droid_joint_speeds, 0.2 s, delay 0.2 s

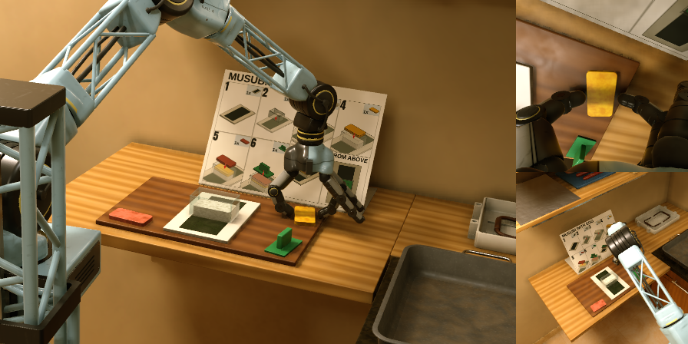R joints 10 58 -32 77 32 53 34, 767 -398 22, 0 -4 -100, 13 -99 4, 52, tips 0 -39 162, 30 124 157, 0 36 164, -30 122 160. Torso joints 507. Base. Camera -1051 -559 812, 92 14 -36, 18 -98 7

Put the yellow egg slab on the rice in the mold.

[0.00, 0.00, 0.00, 0.00, 0.00, 0.00, 0.00, 0.73, 0.000, 0.000, 0.000, 0.000, 0.000, 0.000, 0.000, -0.024, 0.002, 0.000, 0.000, 0.000, 0.000, 0.000, 0.000, 0.00]
